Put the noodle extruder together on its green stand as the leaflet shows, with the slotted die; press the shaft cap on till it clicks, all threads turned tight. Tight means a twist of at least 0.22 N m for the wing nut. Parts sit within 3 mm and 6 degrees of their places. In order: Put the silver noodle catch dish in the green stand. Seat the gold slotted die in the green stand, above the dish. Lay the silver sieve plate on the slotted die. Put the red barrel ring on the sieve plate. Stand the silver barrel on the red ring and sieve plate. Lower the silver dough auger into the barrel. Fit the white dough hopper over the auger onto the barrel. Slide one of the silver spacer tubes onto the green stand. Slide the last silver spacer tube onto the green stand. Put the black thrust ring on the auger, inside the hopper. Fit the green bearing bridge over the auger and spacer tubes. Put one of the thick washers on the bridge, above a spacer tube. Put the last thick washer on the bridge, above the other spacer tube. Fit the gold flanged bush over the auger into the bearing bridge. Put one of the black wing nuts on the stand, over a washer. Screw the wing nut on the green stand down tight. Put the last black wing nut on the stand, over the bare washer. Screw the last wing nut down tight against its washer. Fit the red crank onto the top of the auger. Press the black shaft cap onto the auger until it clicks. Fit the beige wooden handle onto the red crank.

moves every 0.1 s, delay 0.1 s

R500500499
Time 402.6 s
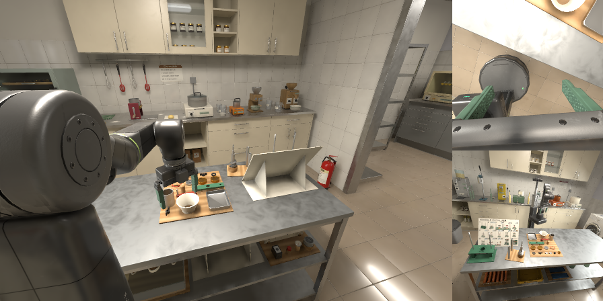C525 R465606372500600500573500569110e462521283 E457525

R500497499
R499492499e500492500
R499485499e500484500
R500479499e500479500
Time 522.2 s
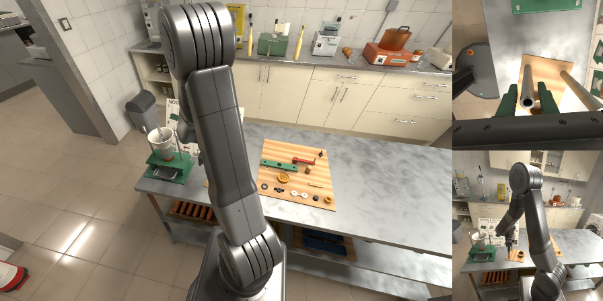C545 R486663377500600500521500598032e492525330 E513545

R501499499500500500468
R501499499
hold
hold
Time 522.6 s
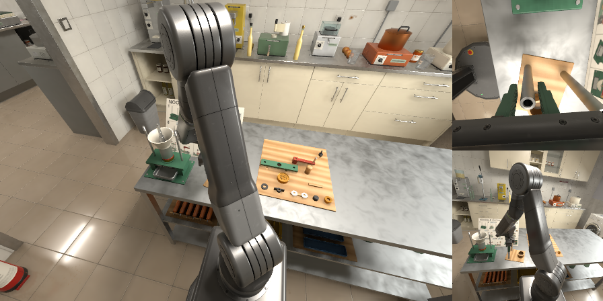C545 R486663377500600500521500598031e492525330 E513545

hold
hold
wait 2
R501489499
R501477499
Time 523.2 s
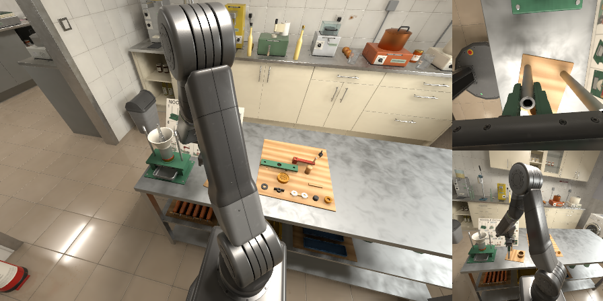C545 R486663376500600499521501598019e493524328 E513545

R500465499
R499457500
R497453501
R493453503
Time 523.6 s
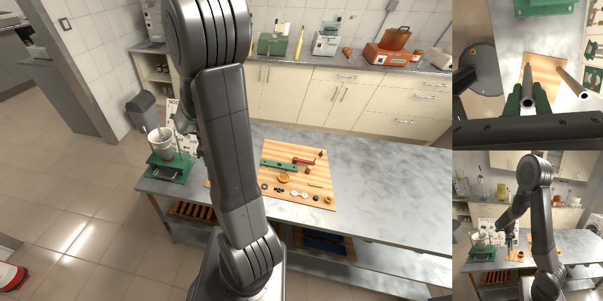C545 R485647377500600500521500598019e500518316 E513545

R486453506
R480453509
R473452512
R468451515
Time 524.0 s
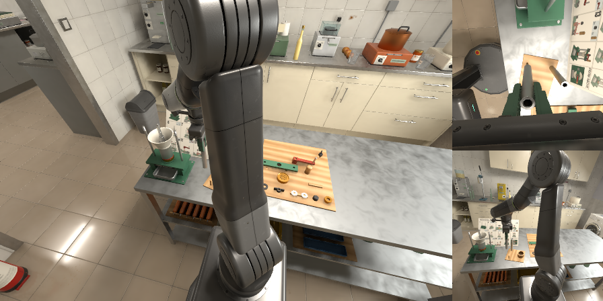C545 R478626380500600500521500598019e502515307 E513545

R465451516
R465451516
R464452516
R463454516
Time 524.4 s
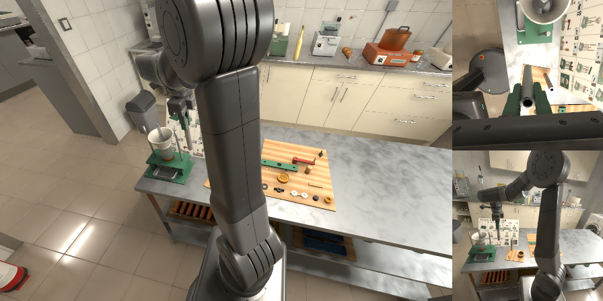C545 R463605387500600500521500598019e499516308 E513545

R459459518501501501500
R454465521
R449475523
R446484524
